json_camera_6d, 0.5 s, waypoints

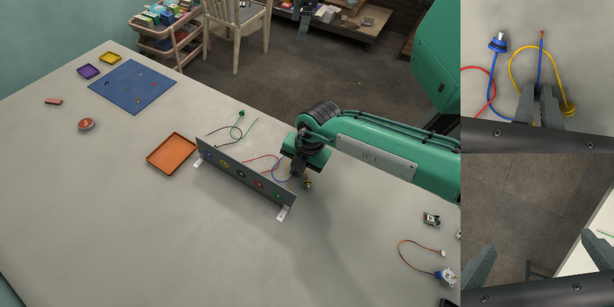R 206 -386 703, 2 56 83, -3 83 -56, 110. L 188 50 663, 1 56 83, 83 46 -33, 9. Camera 589, -1 -57 -82
{"right": {"position": [0.206, -0.386, 0.703], "rotation": [0.999, 0.014, -0.029, -0.028, 0.825, -0.564], "gripper": 0.110}, "left": {"position": [0.188, 0.050, 0.663], "rotation": [0.565, -0.685, 0.460, 0.825, 0.460, -0.328], "gripper": 0.009}}

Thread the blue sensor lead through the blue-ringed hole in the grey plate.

{"right": {"position": [0.206, -0.386, 0.703], "rotation": [0.999, 0.014, -0.028, -0.028, 0.825, -0.564], "gripper": 0.110}, "left": {"position": [0.188, 0.044, 0.655], "rotation": [0.576, -0.681, 0.453, 0.818, 0.474, -0.327], "gripper": 0.000}}
